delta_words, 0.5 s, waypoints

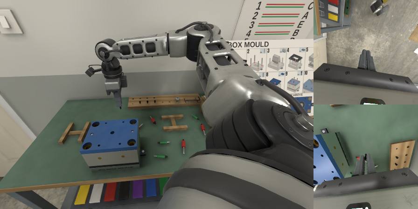R -158 313 437, 0 100 0, -14 0 99, 8. L -392 223 -123, -1 100 0, 16 1 -99, 0. Base. Head -54 36. Camera 444, 0 59 80, 100 0 0

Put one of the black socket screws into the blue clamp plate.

R left 16 up 38 near 102 ccw 23 close 8 L right 0 open 5 B500500500
